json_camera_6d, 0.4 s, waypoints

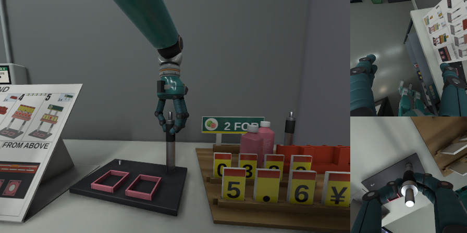R -15 34 352, 0 99 11, 79 6 -61, 19, tips 0 -19 145, 12 17 146, -12 17 146. L -428 -135 -141, -37 82 43, 44 -26 86, 126, tips 0 75 145, 12 -74 147, -12 -74 147. Base. Head -46 6. Camera 226, 0 -99 -11
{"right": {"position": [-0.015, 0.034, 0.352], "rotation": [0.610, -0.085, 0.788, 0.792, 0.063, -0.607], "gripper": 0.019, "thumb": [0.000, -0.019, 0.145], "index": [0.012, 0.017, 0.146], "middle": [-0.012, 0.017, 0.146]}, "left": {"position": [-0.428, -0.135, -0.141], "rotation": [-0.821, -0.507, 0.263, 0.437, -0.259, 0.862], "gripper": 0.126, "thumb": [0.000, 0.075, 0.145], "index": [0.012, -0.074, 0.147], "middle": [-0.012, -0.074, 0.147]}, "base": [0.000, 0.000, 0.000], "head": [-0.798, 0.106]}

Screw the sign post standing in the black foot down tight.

{"right": {"position": [-0.014, 0.034, 0.351], "rotation": [1.000, 0.004, -0.016, -0.017, 0.107, -0.994], "gripper": 0.004, "thumb": [0.000, -0.002, 0.138], "index": [0.012, 0.004, 0.142], "middle": [-0.012, 0.003, 0.141]}, "left": {"position": [-0.428, -0.134, -0.142], "rotation": [-0.821, -0.507, 0.263, 0.437, -0.260, 0.861], "gripper": 0.126, "thumb": [0.000, 0.075, 0.145], "index": [0.012, -0.074, 0.147], "middle": [-0.012, -0.074, 0.147]}, "base": [0.000, 0.000, 0.000], "head": [-0.796, 0.106]}
